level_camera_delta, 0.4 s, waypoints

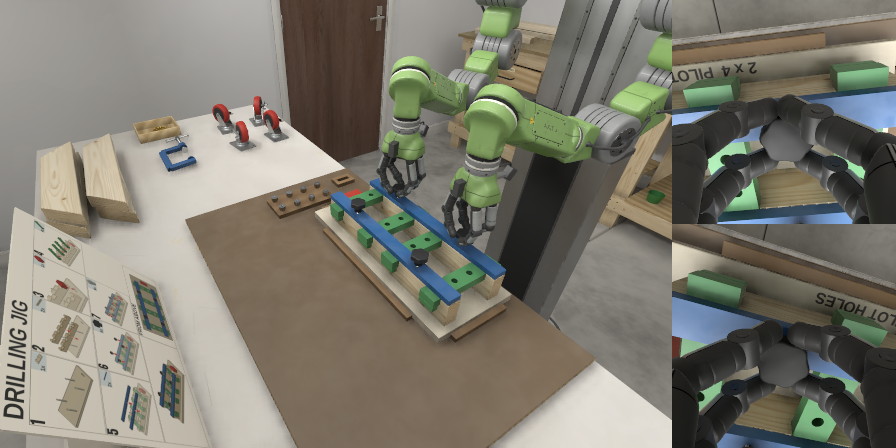R 147 495 784, 0 100 -1, 76 -1 -65, 2, tips 21 -8 143, 18 10 144, -18 12 145, -18 -14 145. L 255 494 607, 0 100 0, 40 0 -92, 0, tips 22 3 142, 18 -10 144, -18 -11 145, -18 15 145. Base. Camera 1481, -1 61 79, 100 1 0

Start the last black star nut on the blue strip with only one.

R499500501501612500498t498521487i500466478m500464476r500538476 L502500497499613499500t497498498i500516492m500518491r500479491 B500500500
